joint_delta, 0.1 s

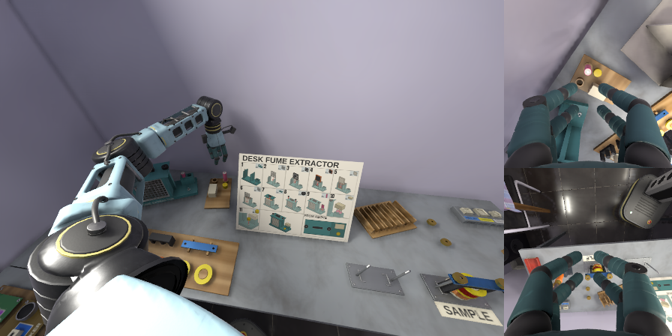R joints -11 124 4 85 -56 85 64, 433 -497 322, 0 0 -100, -41 91 0, 15, tips 19 -16 131, 19 16 131, -19 16 131, -19 -15 131. L joints 65 68 -57 72 78 -96 67, 496 502 172, 0 0 -100, -41 -91 0, 28, tips 18 22 131, 19 -22 131, -19 -21 131, -19 22 131. Torso joints 739. Base. Head 36 42. Camera 121 49 626, 60 44 -67, 59 -81 0

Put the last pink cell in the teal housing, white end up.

R500500500500500500500501t500500500i500501500m500500500r500499500 L452493491489498560496501t500501500i500500500m500500500r500499500 B500500500
